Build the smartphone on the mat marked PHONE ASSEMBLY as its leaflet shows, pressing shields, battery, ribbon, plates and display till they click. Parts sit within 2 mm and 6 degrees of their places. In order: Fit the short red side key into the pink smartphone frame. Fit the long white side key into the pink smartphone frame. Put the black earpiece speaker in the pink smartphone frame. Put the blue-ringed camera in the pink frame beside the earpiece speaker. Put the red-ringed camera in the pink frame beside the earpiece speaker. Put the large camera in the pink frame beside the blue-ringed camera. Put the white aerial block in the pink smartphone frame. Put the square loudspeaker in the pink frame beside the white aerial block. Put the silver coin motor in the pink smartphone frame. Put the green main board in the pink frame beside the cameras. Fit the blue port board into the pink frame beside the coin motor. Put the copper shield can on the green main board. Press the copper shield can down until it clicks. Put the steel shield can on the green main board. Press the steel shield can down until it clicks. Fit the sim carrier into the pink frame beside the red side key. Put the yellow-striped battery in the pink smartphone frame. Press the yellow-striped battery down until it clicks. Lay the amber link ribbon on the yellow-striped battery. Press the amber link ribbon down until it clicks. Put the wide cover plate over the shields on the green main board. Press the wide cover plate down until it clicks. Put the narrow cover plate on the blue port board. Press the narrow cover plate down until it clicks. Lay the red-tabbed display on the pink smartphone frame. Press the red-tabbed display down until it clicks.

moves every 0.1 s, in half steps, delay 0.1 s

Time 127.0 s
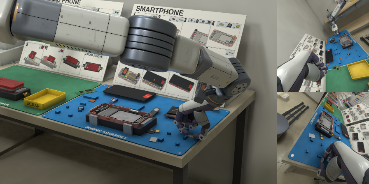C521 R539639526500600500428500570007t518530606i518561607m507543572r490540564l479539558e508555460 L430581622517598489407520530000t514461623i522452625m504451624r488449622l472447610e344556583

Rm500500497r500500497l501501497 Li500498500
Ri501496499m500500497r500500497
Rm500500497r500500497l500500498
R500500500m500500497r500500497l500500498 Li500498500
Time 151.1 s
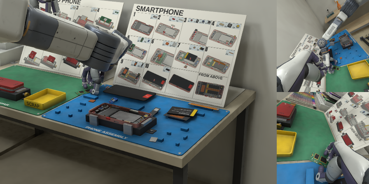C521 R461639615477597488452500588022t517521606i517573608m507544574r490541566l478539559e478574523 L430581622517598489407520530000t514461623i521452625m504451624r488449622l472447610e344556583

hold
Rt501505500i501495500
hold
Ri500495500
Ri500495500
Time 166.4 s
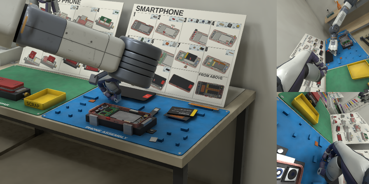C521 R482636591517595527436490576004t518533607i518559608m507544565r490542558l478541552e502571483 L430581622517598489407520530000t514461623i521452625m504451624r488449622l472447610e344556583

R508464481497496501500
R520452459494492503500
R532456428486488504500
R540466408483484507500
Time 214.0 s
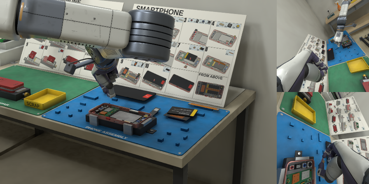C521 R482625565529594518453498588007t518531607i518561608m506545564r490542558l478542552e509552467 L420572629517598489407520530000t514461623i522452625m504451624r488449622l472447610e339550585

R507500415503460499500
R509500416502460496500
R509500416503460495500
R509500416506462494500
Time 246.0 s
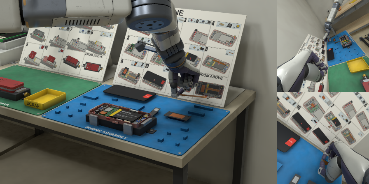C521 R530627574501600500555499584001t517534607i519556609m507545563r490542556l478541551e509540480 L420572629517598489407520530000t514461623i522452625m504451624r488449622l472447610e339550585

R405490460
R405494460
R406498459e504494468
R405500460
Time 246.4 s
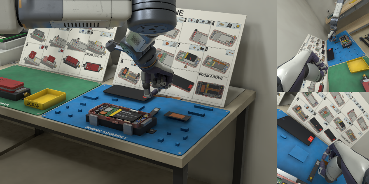C521 R510625565501600501555499584001t517534607i518556609m507545563r490542556l478541551e510539471 L420572629517598489407520530000t514461623i522452625m504451624r488449622l472447610e339550585

R405502460
R404508460
R419510465
R439516474499498502500
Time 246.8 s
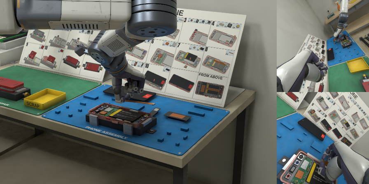C521 R490626557501600501555499584001t517534607i518556609m507545563r490542556l478541551e511541469 L420572629517598489407520530000t514461623i522452625m504451624r488449622l472447610e339550585

R463520485
R485524494499500502500
R496522498
hold
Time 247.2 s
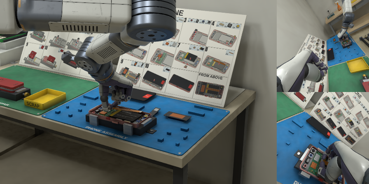C521 R485631555500600500554500584001t517534607i518556609m507545563r490542556l478541551e510543471 L420572629517598489407520530000t514461623i522452625m504451624r488449622l472447610e339550585

R500504500
hold
R500500500
R500498500503504504500
R501496498508512506500
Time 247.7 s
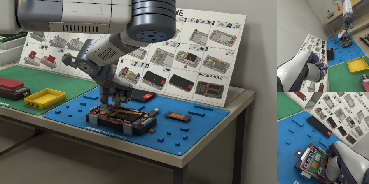C521 R485631555500600500555500584001t517534607i518556609m507545563r490542556l478541551e510543471 L420572629517598489407520530000t514461623i522452625m504451624r488449622l472447610e339550585

R502498496508514506500
hold
R500500500 Li500497500
hold
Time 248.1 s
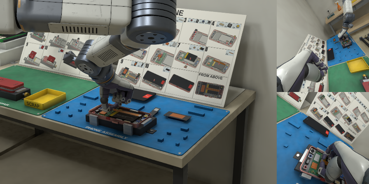C521 R486630555496600505560499580001t517534607i518556609m507545563r490542556l478541551e510544469 L420572629517598489407520530000t514461623i521452625m504451624r488449622l472447610e339550585

hold
hold
hold
R500504500
hold
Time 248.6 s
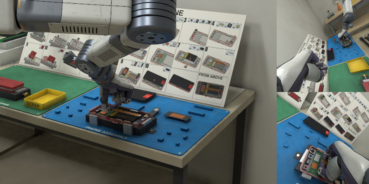C521 R485631555496600504560499580001t517534607i518556609m507545563r490542556l478541551e510544470 L420572629517598489407520530000t514461623i521452625m504451624r488449622l472447610e339550585

R500504500
R500504500
R500504500
R500504500
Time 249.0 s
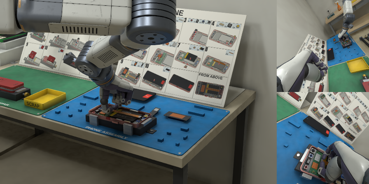C521 R485632555496600504560499580001t517534607i518556609m507545563r490542556l478541551e510544470 L420572629517598489407520530000t514461623i521452625m504451624r488449622l472447610e339550585

hold
hold
hold
Rt501504498i501497498
Rt500499500i500499500
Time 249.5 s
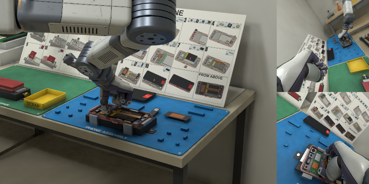C521 R485632555496600504560499580001t518534607i519556609m507545563r490542556l478541551e510544470 L420572629517598489407520530000t514461623i521452625m504451624r488449622l472447610e339550585

R500496500t500498500i500502500
R500492500t500495501i499505500
R500488500t500497500i499508500m500500502r500499501l500499501
R504490497t500506499i501494499m499499512r500498510l501498509
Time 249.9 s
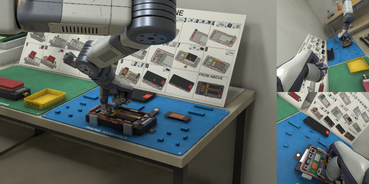C521 R485630555496600504560499580008t517530607i518560609m507545563r490542556l478541551e510544469 L420572629517598489407520530000t514461623i521452625m504451624r488449622l472447610e339550585

R518494487498496499500t500506499i501494499e501488480
R536498476496492495500
R544498469494490494500t500502500i500496500m500500502
R541500470496490495500
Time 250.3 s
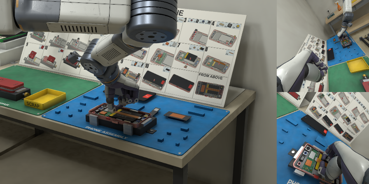C521 R493629549499600501556500583000t518536606i519553608m506543574r490540566l479539560e510542463 L420572629517598489407520530000t514461623i521452625m504451624r488449622l472447610e339550585

R527500480496494498500t500502500
R510500494498498499500t500503500
Rt500504500
R499500502t500505500
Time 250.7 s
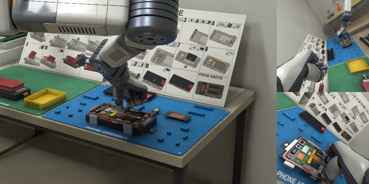C521 R495629548500600500554500584000t517539607i519552608m506543574r490540566l479539560e510541459 L420572629517598489407520530000t514461623i521452625m504451624r488449622l472447610e339550585

Rt500500499i500498499
R500506500t501502498i501496498m500500498r500500499l500500499
R500512500m500500497r500500497l500500497
R500514500t500502499m500500497
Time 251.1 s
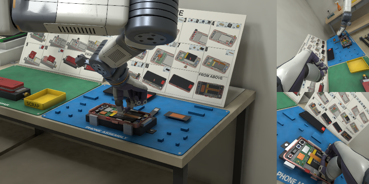C521 R495631548500600500554500584000t518540606i519551608m506543572r490540565l479539559e510542460 L420572629517598489407520530000t514461623i521452625m504451624r488449622l472447610e339550585

R500512500t500502499m500500497r500500497l500500497 Li501498500
R500512500r500501498
R500514500m500500498l500501498
R498518499t500504499i500497499m500501498r500501498
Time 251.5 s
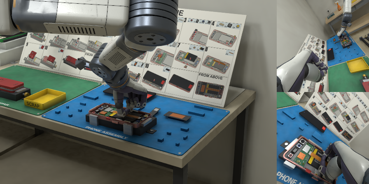C521 R495632548500600501554499584000t518539606i520550606m506543569r490541561l478540555e510542461 L420572628517598489407520530000t514461623i522452625m504451624r488449622l472447610e339550585

R498522499m500500497r499501497l500501498
Rm500500497l500501498
Rt501504499m500500497r500501498
R499510497m500501498
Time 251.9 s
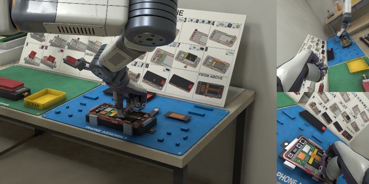C521 R495632548500600501554499584000t517539605i520550606m506544566r490542559l478541553e510542461 L420572628517598489407520530000t514461623i522452625m504451624r488449622l472447610e339550585

R499502497r500500499l501500499
R498494499
R498486499
R500480500
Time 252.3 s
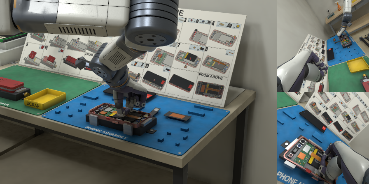C521 R495630548500600500554500584000t517539606i519550607m506545565r490542558l479541552e510542460 L420572629517598489407520529000t514461623i522452625m504451624r488449622l472447610e339550585

R500480500
hold
R500498500
Li500498500
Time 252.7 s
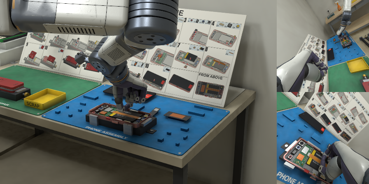C521 R495628548500600500554500584000t517539606i519550607m506545565r490542558l479541552e510541458 L420572629517598489407520530000t514461623i522452625m504451624r488449622l472447610e339550585

Rt500502499i500498499
R504498502i500499499m500500501l500500501
R520490506495500493500t500497500i500505500m500500502r500500502
R542484511490500485500t499488502i498516501m500498504r500497504l500500503
R564486516485500478500t499484500i497521500m500499507r500498506l501498506e503490529
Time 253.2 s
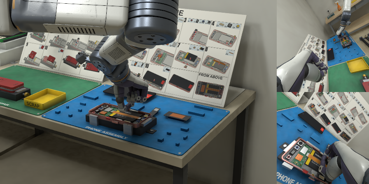C521 R498627548503600498554500584000t517538606i519553607m506544566r490542559l478541553e510541460 L420572629517598489407520530000t514461623i522452625m504451624r488449622l472447610e339550585

R582492521481502472500t500485501i498517500m500499507r500500504e502490542
R589500525480502469500t500490501m500501505r500501503e502492551
R589508525480500469500t500496500r500500502l500500502e499496556
R588516522479500468500r500500502l500500501
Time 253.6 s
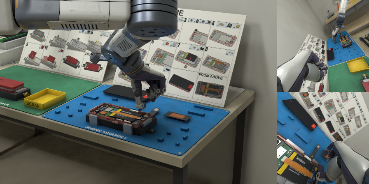C521 R519626553526595483555501584023t517520607i517573608m506544574r490540565l479539559e511539470 L420572629517598489407520530000t514461623i522452625m504451624r488449622l472447610e339550585

R583526519480500469500
R559538516487500477500
R534540509493500487500
R512528502497500494500
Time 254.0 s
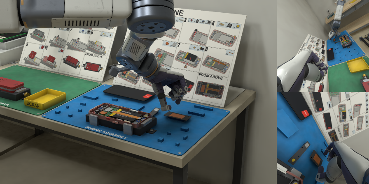C521 R532632556540588473555501584023t517520607i517574608m506544574r490540566l479539560e509542481 L420572629517598489407520530000t514461623i522452625m504451624r488449622l472447610e339550585

R503510499
hold
hold
hold
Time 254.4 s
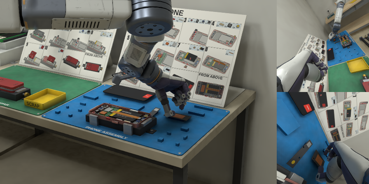C521 R533634556542587472555500584023t517520607i517574608m506544574r490540566l479539560e509543482 L420572629517598489407520530000t514461623i522452625m504451624r488449622l472447610e339550585

hold
R500506500
R500510500
R499510502
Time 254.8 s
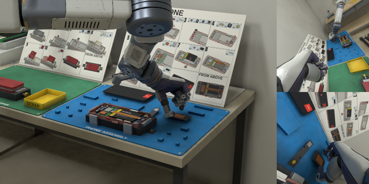C521 R533635556542587472555500584023t517520607i517574608m506544574r490540566l479539560e509543482 L420572629517598489407520530000t514461623i522452625m504451624r488449622l472447610e339550585

R499508502
R500508500
R500506500e500510496
Re500510496
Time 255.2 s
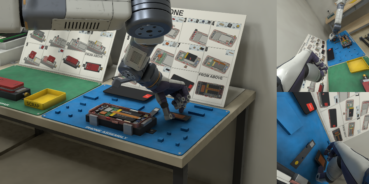C521 R533637556542587472555500584023t517520607i517574608m506544574r490540566l479539560e509544483 L420572629517598489407520530000t514461623i522452625m504451624r488449622l472447610e339550585

hold
hold
Rt500505500i500495500
hold
Ri500495500
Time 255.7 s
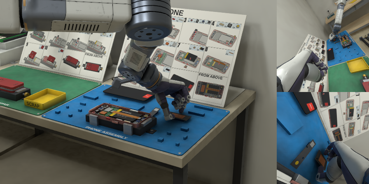C521 R533637556542587472555500584020t517523607i517571608m506544574r490540566l479539560e509545482 L420572629517598489407520530000t514461623i522452625m504451624r488449622l472447610e339550585

Rt501502500i501495500
Rt501500500i500497500
Rt500499499i500498499m500500499r500500499
R501502498t500502498i501497498m500500497r500500497l500500497
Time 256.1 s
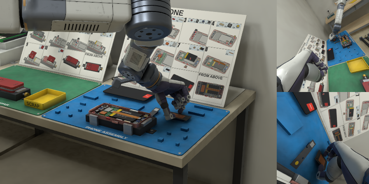C521 R533637556542587472555500584017t517524607i517568608m506544574r490540566l479539560e509545482 L420572629517598489407520530000t514461623i522452625m504451624r488449622l472447610e339550585

Li500497500
Rt500504499i501495499m500500497r500500497l501500497
R500496500m500500497r500500497l501501498
R502492501m500500497l501501498
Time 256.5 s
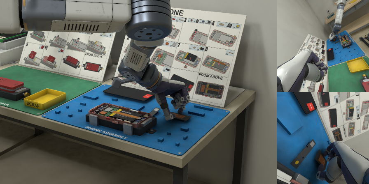C521 R533636556542587472555500584017t517524607i517568608m506544570r490540562l479540556e509545482 L420572629517598489407520530000t514461623i521452625m504451624r488449622l472447610e339550585

R502488501m500500497r500500497l500500498
R500486500m500500497l500500498
hold
R500496500m500500497r500501498l500501498
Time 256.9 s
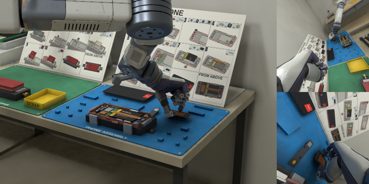C521 R533634556542587472555500584016t517524607i517568609m507544566r490540559l479540554e509544481 L420572629517598489407520530000t514461623i521452625m504451624r488449622l472447610e339550585

hold
hold
R491482500501492503500i501495497r499501499
R479464500502484505500
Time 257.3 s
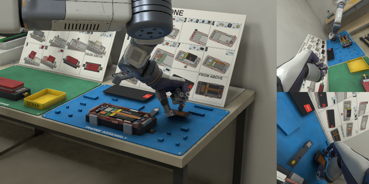C521 R532631556542587474551501586016t517524607i517568608m507544564r490542557l478541552e509543479 L420572629517598489407520530000t514461623i521452625m504451624r488449622l472447610e339550585

R465462497501472510500
R454472496502460513500
R450480496502454513500
R449486498502452513500
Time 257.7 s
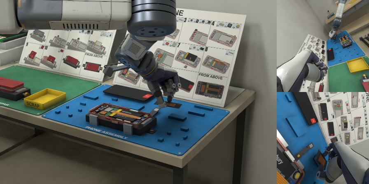C521 R523626556540590486528503596017t517524607i518568608m507544564r490542557l478541552e511540468 L420572629517598489407520530000t514461623i521452625m504451624r488449622l472447610e339550585

R449490498503454511500
R447492497502454508500
R447494497503452506500
R447496497504450505500
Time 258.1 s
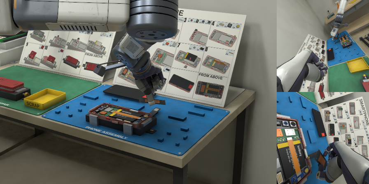C521 R510624556537593503488501599017t517524607i518568608m507544564r490542557l478541552e510540460 L420572629517598489407520530000t514461623i521452625m504451624r488449622l472447610e339550585

R447496497505450503500
R447498497504452500500
R447500497505454498500
R446502498506452497500
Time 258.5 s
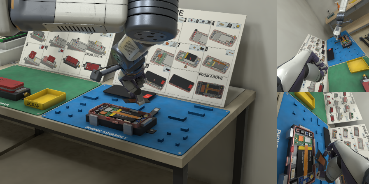C521 R500624556534593518458498591017t517524607i518568608m507544564r490542557l478541552e510539456 L420572629517598489407520530000t514461623i521452625m504451624r488449622l472447610e339550585

R449504498506452494500e497502496
R449504498506452492500e500506500
R447506497506452489500e500506504
R448508499507454488500e501506512
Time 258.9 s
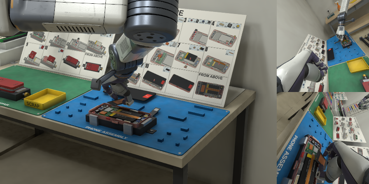C521 R489624556530589533429498570017t517524607i518568608m507544564r490542557l478541552e510540456 L420572629517598489407520530000t514461623i521452625m504451624r488449622l472447610e339550585

R458514498506464489500e501506512
R471516498504474493500
R485522499502486496500
R496524500
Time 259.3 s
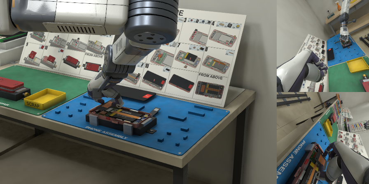C521 R482628556527587542416500555017t517524607i518568608m507544564r490542557l478541552e510541459 L420572629517598489407520530000t514461623i521452625m504451624r488449622l472447610e339550585

R500516500
Li501498500
R498500499
hold
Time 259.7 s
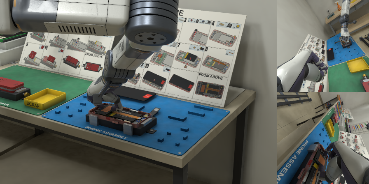C521 R482630556527587542416500555017t517524607i518568608m507544564r490542557l478541552e510542460 L420572629517598489407520530000t514461623i522452625m504451624r488449622l472447610e339550585

hold
R500500500497500501500
R500500500496500500500
R499502502
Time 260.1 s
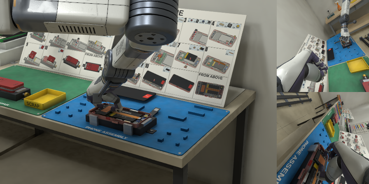C521 R482630556527587540416501555017t517524607i518568608m507544564r490542557l478541552e510541460 L420572629517598489407520530000t514461623i522452625m504451624r488449622l472447610e339550585

R499504502
R500506500
hold
R500502500
